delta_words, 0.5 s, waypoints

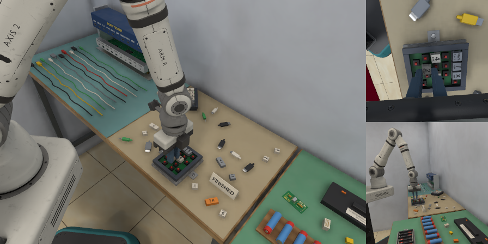R -5 608 481, 0 100 0, 68 0 74, 15. Base. Camera 1479, 3 69 72, 100 -4 0

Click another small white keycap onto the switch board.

R down 3 open 15 B500500500
